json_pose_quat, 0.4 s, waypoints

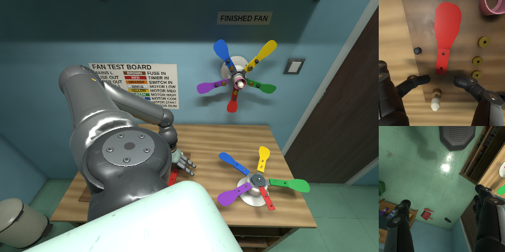R 521 -269 453, 0 0 -100, 0 100 0, 126, tips 0 -75 145, 23 74 147, 0 74 147, -23 74 147. L 226 537 69, 3 -2 -100, -77 63 -4, 42, tips 0 31 129, 23 -102 129, 0 -29 130, -23 -102 129. Base. Head 64 42. Camera 89 77 786, 33 66 -67, 90 -44 0
{"right": {"position": [0.521, -0.269, 0.453], "rotation": [0.001, 0.000, -1.000, 0.001], "gripper": 0.126, "thumb": [0.000, -0.075, 0.145], "index": [0.023, 0.074, 0.147], "middle": [0.000, 0.074, 0.147], "ring": [-0.023, 0.074, 0.147]}, "left": {"position": [0.226, 0.537, 0.069], "rotation": [0.007, -0.429, 0.903, -0.016], "gripper": 0.042, "thumb": [0.000, 0.031, 0.129], "index": [0.023, -0.102, 0.129], "middle": [0.000, -0.029, 0.130], "ring": [-0.023, -0.102, 0.129]}, "base": [0.000, 0.000, 0.000], "head": [1.114, 0.739]}

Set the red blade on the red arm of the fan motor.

{"right": {"position": [0.522, -0.269, 0.453], "rotation": [0.001, 0.000, -1.000, 0.000]}, "left": {"position": [0.229, 0.533, 0.006], "rotation": [0.012, -0.402, 0.916, -0.016], "index": [0.023, -0.103, 0.129], "ring": [-0.023, -0.102, 0.130]}}
